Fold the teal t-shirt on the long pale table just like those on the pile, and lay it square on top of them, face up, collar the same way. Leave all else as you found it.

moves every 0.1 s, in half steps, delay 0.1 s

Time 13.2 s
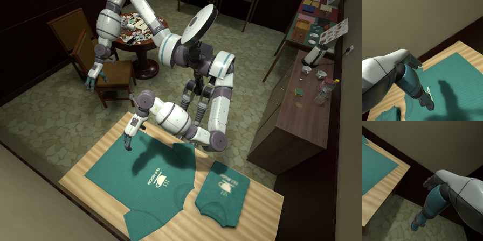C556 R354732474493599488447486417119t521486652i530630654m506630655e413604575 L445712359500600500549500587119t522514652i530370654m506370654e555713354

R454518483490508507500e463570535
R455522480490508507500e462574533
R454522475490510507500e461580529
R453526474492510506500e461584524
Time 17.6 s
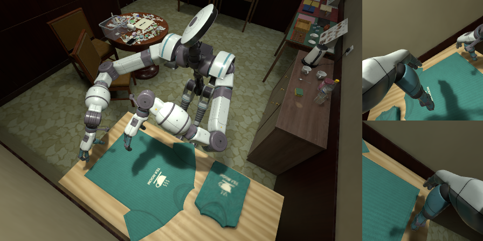C556 R368766358500600500451500413119t521486652i530630654m506630655e373715496 L445712359500600500549500587119t522514652i530370654m506370654e555713354

hold
hold
R500502500t500502501i500498501m500497500 L506502491t500498501i500502501m500503500e512492497
R499504498t500506501i500494501m500494500 L512506482t500494501i500506501m500506500e528484491
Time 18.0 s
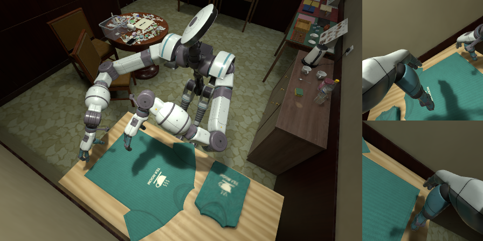C556 R369766358500600500451500413119t521486652i530630654m506630655e373715497 L445712359500600500549500587119t522514652i530370654m506370654e555713354

R499506498t500509501i500491501m500491500 L519510470t500491501i500509501m500509500e543472485
R501510497t500510501i500490500m500490500 L523514463t500490501i500510500m500511500e554466483
R499510496t500510500i500490500m500489500 L528516452t500490500i500510500m500511500e562464484
R498510494t500511500i500490500m500489500 L533518446t499489500i500510500m500511500e561482490
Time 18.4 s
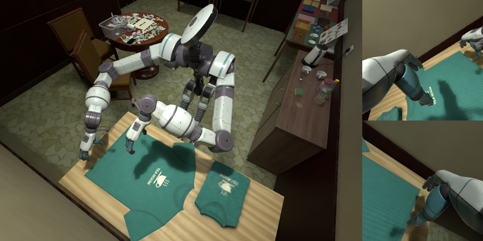C556 R368767358500600500451500413101t522497653i530618655m506620654e373715496 L448714352500600500549500587101t522503653i530382655m506381654e563708352

R498514494t500511500i500490500m500489500 L538526438t499489500i500510500m500511500e563504496
R498516494t500511500i500489500m500489500 L543532432t500489500i500511500m500511500e560516500
R497516492t500511500i500489500m500489500 L544534426t500489500i500511500m500511500e563516503
R497516492t500510500i500490500m500489500 L546538425t500490500i500511500m500511500e561516504
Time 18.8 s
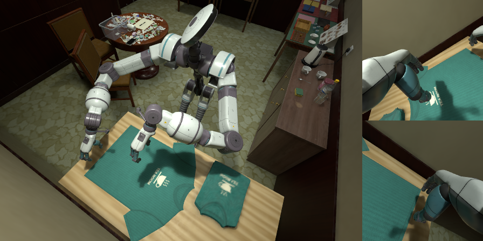C556 R368770356500600500451500413075t522510653i530605655m506606654e373716495 L456719340500600500549500587074t521490653i530395655m506395654e575707351

R497518492t500503500i500496500m500495500 L545540428t500492500i500505500m500505500e559516506
R497518492t500502500i500496500m500496500 L545544431t500498500i500504500m500504500e555518506
R497516492t500502500i500498500 L541546433t500498500i500501500e551518507
R497514492t500503500 L539546432t500498500i500504500m500503500e542528512
